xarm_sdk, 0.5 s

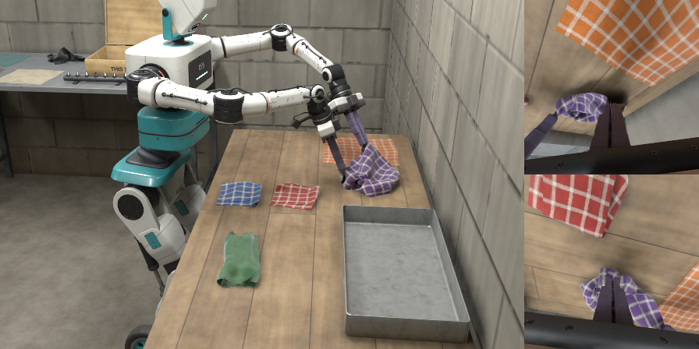R 640 -54 75, 37 11 -92, -28 96 0, 2. L 688 107 102, 50 -36 -79, 58 82 0, 2. Base. Camera 914 -1910 876, -25 88 -41, 96 28 0
right.set_servo_cartesian([639.8, -54.5, 75.0, 179.9, 22.7, -163.6])
right.set_gripper_position(14)
left.set_servo_cartesian([687.6, 107.5, 102.3, -179.8, 38.3, 144.7])
left.set_gripper_position(14)
base.move(0.0, 0.0, 0.0)

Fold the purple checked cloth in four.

right.set_servo_cartesian([641.9, -77.8, 139.5, 180.0, 26.0, -162.4])
right.set_gripper_position(34)
left.set_servo_cartesian([659.3, 104.3, 151.5, -180.1, 37.9, 151.4])
left.set_gripper_position(0)
